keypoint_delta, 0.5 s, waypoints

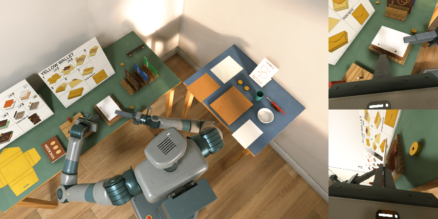R -264 1581 640, -97 3 26, 4 100 4, 5. L -385 1547 594, 17 76 62, 96 0 -27, 0. Base. Camera 1628, 3 92 39, 100 -3 0

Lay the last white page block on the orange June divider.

R499502499500516500502505502 L500500500500500501500500500 B500500500
